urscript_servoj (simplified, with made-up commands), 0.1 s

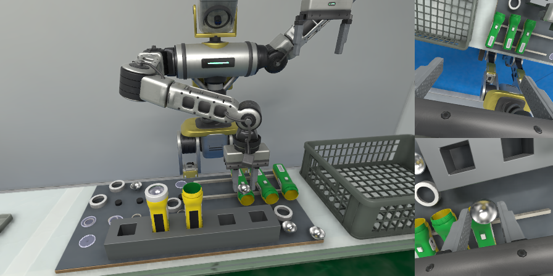R joints 90 8 -104 82 92 -76 74, 445 19 113, 0 0 -100, 0 -100 0, 38. L joints -12 135 45 107 -40 97 -137, 326 237 452, 0 0 -100, 0 -100 0, 110. Torso joints 463. Base. Camera 957 -138 520, -89 10 -44, 12 99 -2
right: servoj([1.5660, 0.1386, -1.8169, 1.4325, 1.5971, -1.3243, 1.2963])
right: rq_move(168)
left: servoj([-0.2132, 2.3581, 0.7808, 1.8608, -0.6988, 1.6940, -2.3870])
left: rq_move(0)
set_torso([0.463])
set_base([0.000, 0.000, 0.0000])

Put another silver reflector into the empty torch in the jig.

right: servoj([1.6802, 0.2044, -1.7572, 1.5081, 1.6890, -1.4165, 1.2881])
right: rq_move(172)
left: servoj([-0.2132, 2.3592, 0.7814, 1.8583, -0.6982, 1.6957, -2.3877])
set_torso([0.462])
set_base([0.000, 0.000, 0.0001])
